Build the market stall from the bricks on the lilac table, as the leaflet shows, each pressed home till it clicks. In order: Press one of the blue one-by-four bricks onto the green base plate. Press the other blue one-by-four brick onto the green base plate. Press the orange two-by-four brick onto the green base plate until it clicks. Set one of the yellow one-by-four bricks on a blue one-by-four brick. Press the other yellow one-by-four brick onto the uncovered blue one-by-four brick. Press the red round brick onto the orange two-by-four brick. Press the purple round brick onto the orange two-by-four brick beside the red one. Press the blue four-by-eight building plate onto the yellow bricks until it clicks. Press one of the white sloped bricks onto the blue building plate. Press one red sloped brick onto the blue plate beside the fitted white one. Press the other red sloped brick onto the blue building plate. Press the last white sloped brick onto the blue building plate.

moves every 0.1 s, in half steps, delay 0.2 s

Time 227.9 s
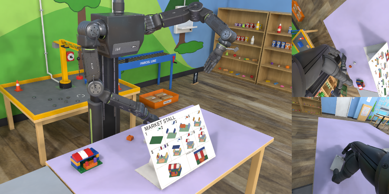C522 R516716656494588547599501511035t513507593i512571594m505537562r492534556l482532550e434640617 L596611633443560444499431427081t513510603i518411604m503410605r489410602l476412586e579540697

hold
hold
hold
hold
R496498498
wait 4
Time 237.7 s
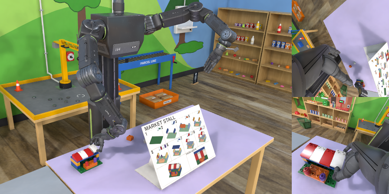C522 R439707561463586465434502576028t513512591i513568592m505537554r492534549l483530549e439605558 L596611632443560444499431427081t513510603i518411604m503410605r489410602l476412586e578541698

hold
R498504501
R498506501
R500508500502500503500
R500506500506500505500
R500508497513500511500l500499501
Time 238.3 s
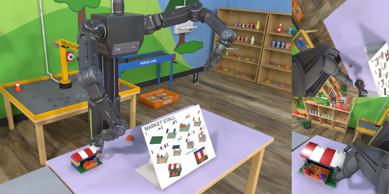C522 R439708561463586465435502576028t513512591i513568591m505537554r492534549l483530549e439606559 L596611632443560444499431427081t513510603i518411604m503410605r489410602l476412586e578541698

R500510497515500514500i500497500
Rt500504500
R500506500506500505500l501500501
hold
Rt499503500l501500501
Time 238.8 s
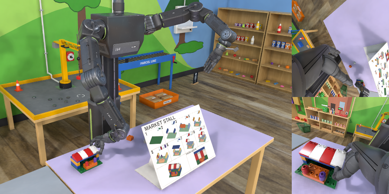C522 R439709561456585472435491576027t514513591i513569591m505537554r492534549l483529549e442610563 L596611633443560444499431427081t513510603i518411604m503410605r489410602l476412586e579541697

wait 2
R497500500t499502500i500498500
R497496500t501500500i500499500
Rt499499500i500501500
R498492501t499498500i500501501
R497476502t500498501i500502503
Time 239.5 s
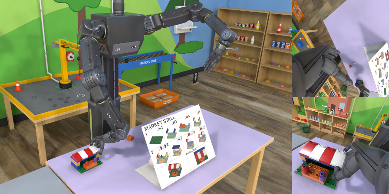C522 R439709561456586473435491575028t514512591i513569591m505537554r492534549l483529550e442610563 L596611633443560444499431427081t513510603i518411604m503410605r489410602l476412586e579541697

R498462501t500497501i500502503e495468476
R503454490i500501501
R512458482t501497502m500500504r500500503l499502500
R520474466t500498501m500500505l499502499
R527494458m500499506r500499503l499503500e534502510
